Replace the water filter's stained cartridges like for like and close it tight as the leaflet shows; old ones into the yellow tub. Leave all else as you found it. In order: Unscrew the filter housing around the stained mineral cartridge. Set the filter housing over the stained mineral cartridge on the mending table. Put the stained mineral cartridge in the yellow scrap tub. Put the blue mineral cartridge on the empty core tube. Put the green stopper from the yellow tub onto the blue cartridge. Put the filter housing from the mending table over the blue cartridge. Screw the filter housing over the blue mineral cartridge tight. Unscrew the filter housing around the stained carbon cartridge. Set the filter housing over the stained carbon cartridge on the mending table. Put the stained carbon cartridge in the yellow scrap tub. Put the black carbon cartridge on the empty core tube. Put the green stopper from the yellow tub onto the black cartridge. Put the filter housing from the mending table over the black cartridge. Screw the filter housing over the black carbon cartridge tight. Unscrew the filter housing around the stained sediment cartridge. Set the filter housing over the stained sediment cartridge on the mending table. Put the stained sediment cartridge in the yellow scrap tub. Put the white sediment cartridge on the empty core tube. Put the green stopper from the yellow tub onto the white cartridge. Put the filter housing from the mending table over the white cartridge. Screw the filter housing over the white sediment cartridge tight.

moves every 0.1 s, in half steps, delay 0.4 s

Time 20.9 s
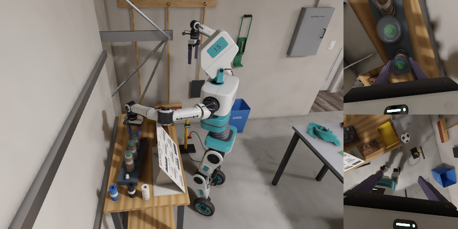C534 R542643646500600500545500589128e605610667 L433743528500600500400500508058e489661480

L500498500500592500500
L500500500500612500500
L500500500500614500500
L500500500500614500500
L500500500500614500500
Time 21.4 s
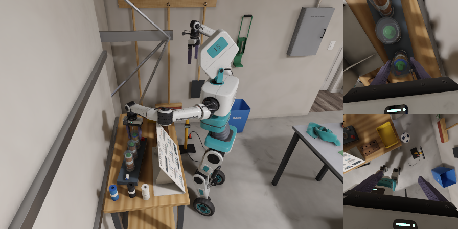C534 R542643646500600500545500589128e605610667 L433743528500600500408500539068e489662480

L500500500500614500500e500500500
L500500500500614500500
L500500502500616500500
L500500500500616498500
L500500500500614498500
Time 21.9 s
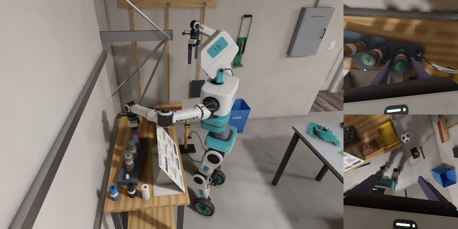C534 R542643646500600500545500589128e605610667 L433743528500600500492500600068e489664479

L500500500500614500500e500500500
L500500500500614500500
L500500500502614500500
L500500500500614500500
L500500500500614500500e500500500
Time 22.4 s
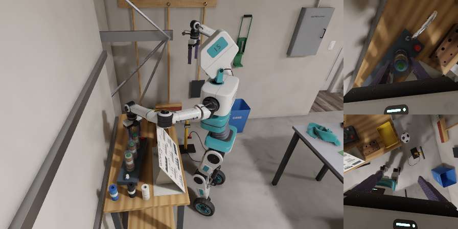C534 R542643646500600500545500589128e605610667 L433743528500600500585500553068e489665479

L500500500500614500500
L500500500500614500500
L500500500500614498500
L500500500500614498500e500498502
L500500500500614500500
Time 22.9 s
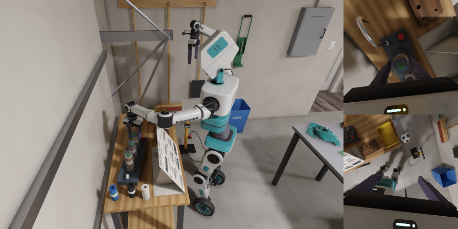C534 R542643646500600500545500589128e605610667 L433743528499600500586500450068e489666479

L500500500500608500479
L500500500500576500500
L500500498500540500500
L500500498500516500500
hold
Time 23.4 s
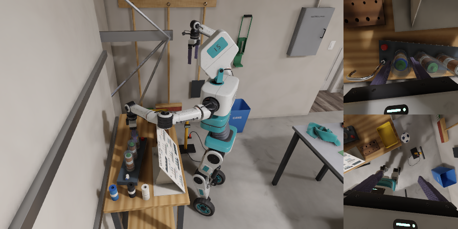C534 R542643646500600500545500589128e605611667 L433743528500600500498500400068e489667479

hold
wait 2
L500500498500450500500
L500500498500400500500e497492504
L500500498500384500500
L500500500498384500500
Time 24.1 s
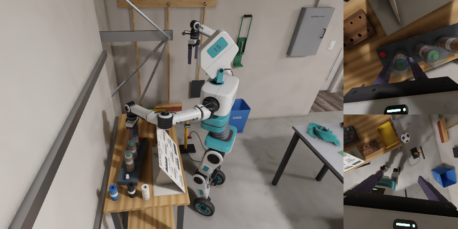C534 R542643646500600500545500589128e605611667 L433743528500600500479500402058e489667479

L500500500498384500500
L500500500498384500500
L500500500498384500500e502492500
L500500500498384500500
L498500500498384500500
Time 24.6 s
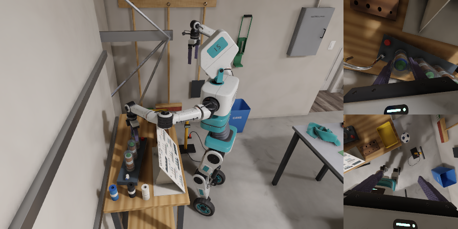C534 R542643645500600500545500589128e605610667 L433743528500600500565500424058e489667479

L498500500498384500500
L498500500498384500500e499492504
L498500500498384500500
L498500500498384500500
L498500500500384498500
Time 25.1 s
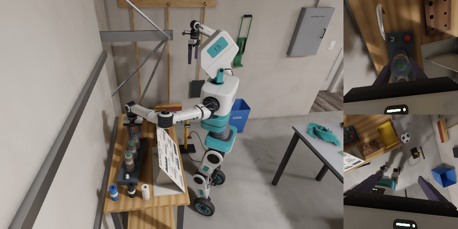C534 R542643645500600500545500589128e605610667 L433743528500600500597500524058e489666479

L498500500500384498500e497488508
L496500499500384498500
L496500499500384498500
L496500499500384498500
L496500499500384500500
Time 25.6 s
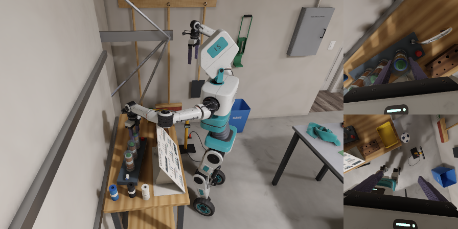C534 R542643646500600500545500589128e605610667 L433743528500600500523500597058e489664479

L496500497500384500500
L496500497500384500500e499492504
L498500498500392500510
L498500498500430500500
L498500498500472500500
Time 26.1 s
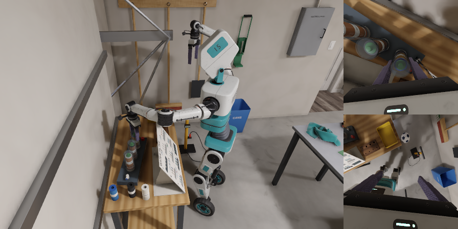C534 R542643646500600500545500589128e605610667 L433742528500600500424500565058e489663480

L498500498500492500500
L500500500500506500500
L500500500500550500500
L500500500500592500500
L500500500500610498500e500502500
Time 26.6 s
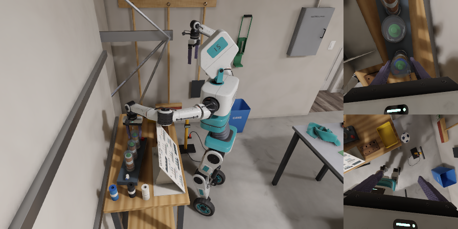C534 R542643645500600500545500589128e605610667 L433742528500600500400500505068e489662480

L500500500500614498500
L500500502502616500500
L500500500502614500500
L500500500500614500500e500500500
L500500500500614500500
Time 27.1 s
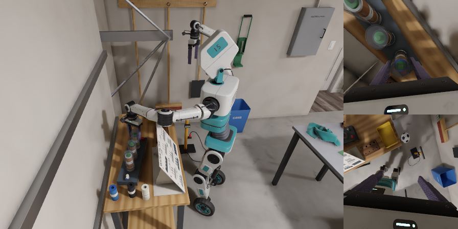C534 R542642645500600500545500589128e605610667 L433742528500600500425501567068e489663480

L500500500500614500500
L500500500500614500500
L500500500500614500500
L500500500500614500500e502498498
L500500500502614500500
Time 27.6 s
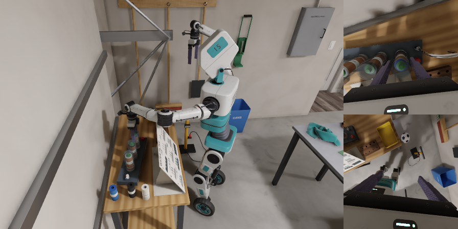C534 R542643646500600500545500589128e605610667 L433742528500600500524500597068e489664479

L500500502502614500500
L500500500500614500500
L500500500500614500500
L500500498500614500500e500498500
L500500500500614500500
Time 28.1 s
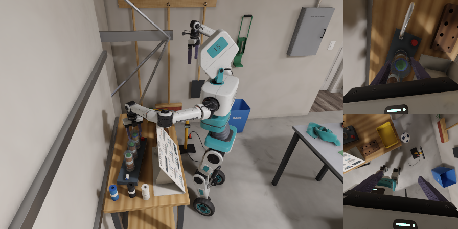C534 R542643646500600500545500589128e605610667 L433742528500600500597500524068e489666479

L500500502500616500500
L500502500498616500500
L500500498500614500500
L500500498500606500479e500498500
L500500500500576500500
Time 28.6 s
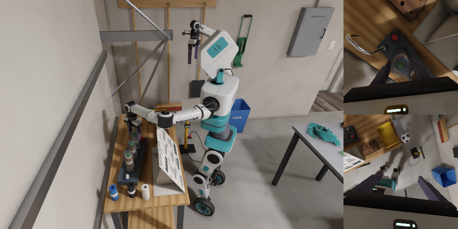C534 R542643646500600500545500589128e605610667 L433742528500600500566501425068e489666479

L500498502500540500500
L500500500498516500500
hold
hold
hold
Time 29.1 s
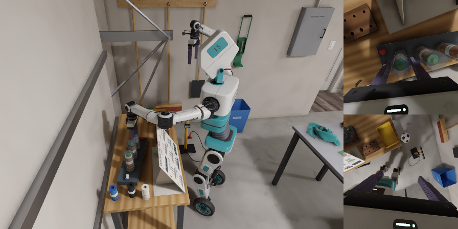C534 R542643646500600500545500589128e605610667 L433742528500600501483501401059e489667479

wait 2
L500500498498450500500
L500500498498402500500
L500500498498386500500
L500500498498384500500e497492506
L500500500498384500500
